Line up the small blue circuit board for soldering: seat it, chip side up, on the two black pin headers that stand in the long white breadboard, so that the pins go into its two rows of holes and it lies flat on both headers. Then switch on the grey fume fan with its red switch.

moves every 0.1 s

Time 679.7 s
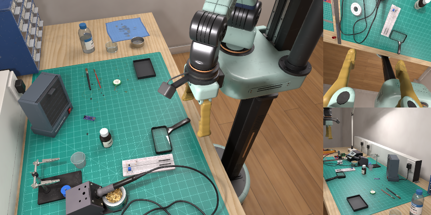C548 R518622348500600500476500597100e541552392

hold
R496501503500501500500
R490503506499502501500
R479505512497505503500
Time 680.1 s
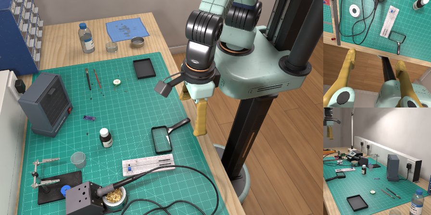C548 R516622349499600499477500597100e540552393

R468508519496508505460
R459510525496510507460
R454511528497510508460
R452511529498510509460
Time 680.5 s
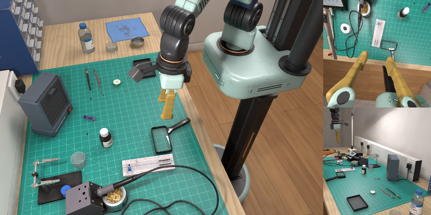C548 R498627360489599494491505599041e536551399

R452512529498511509470
R452512529499511510500
R452511529500510510500
R452511529500509510500
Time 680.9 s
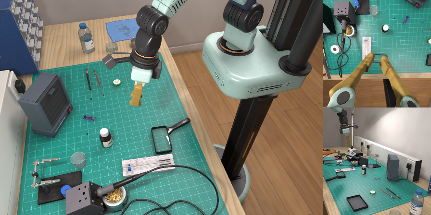C548 R478632372476597495505507600016e530552402

R451511529501508510500
R451511530502507510500
R451511530502507510500
R451512530503506510500
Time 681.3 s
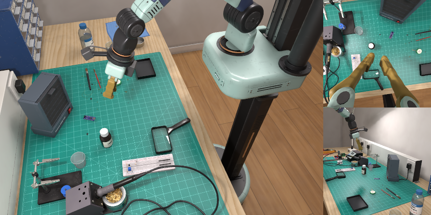C548 R457637385464593499515506599016e521558404

R451511530504506510500
R452511529504505510500
R452511529504504510500
R453511529505504509500
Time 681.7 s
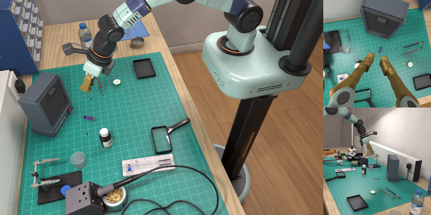C548 R437642397453588507521504598016e511569407

R456510527505504508500
R464508522504503507500
R475505515503501506500
R486502508
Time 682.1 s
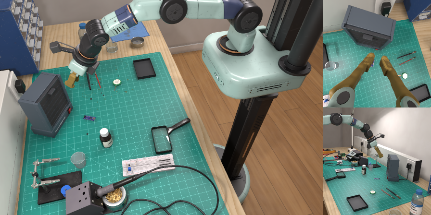C548 R424645405446584513524501597016e504583409

R494500503501500502500
hold
hold
hold
R500502500
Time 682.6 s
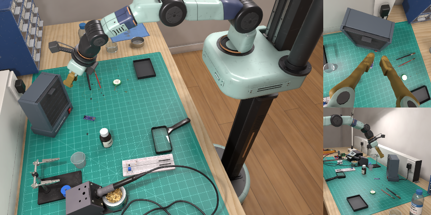C548 R423645405446583513524500597016e504585409

R500507500e499509499
R500514500e499516499
R500520500e500522499
R500525500e500525499
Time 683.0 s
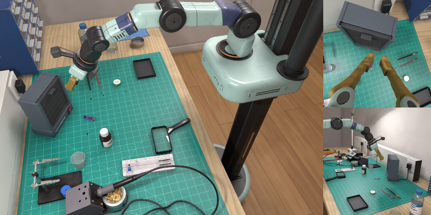C548 R423651405446583513524500597016e504591409

R500530500e499528499
R500527500e499527499
R500523500e500524500
R500522500e500523500
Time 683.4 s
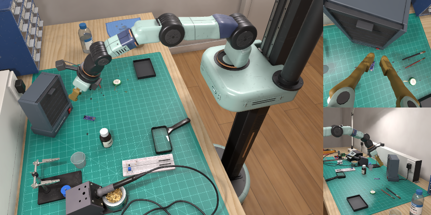C548 R423663405446583513524500597016e504602409

R500523500e500524500
R500523500e500524500
R500523500e500523500
R500523500e500523500
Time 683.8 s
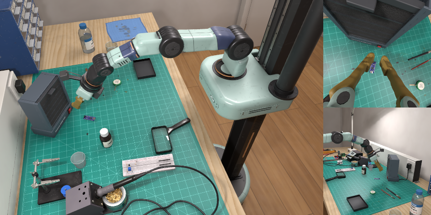C548 R423673405446583513524500597016e504612409

R500521500e500523500
R500518500e500521500
R500512500e500515500
hold
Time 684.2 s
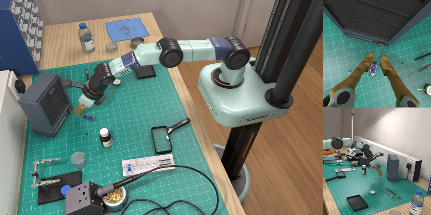C548 R423680405446583513524500597016e504621409

hold
hold
hold
hold
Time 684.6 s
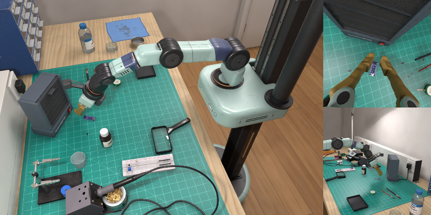C548 R423680405446583513524500597016e504621409

R501504501
R501508501
R500512501
R500514500
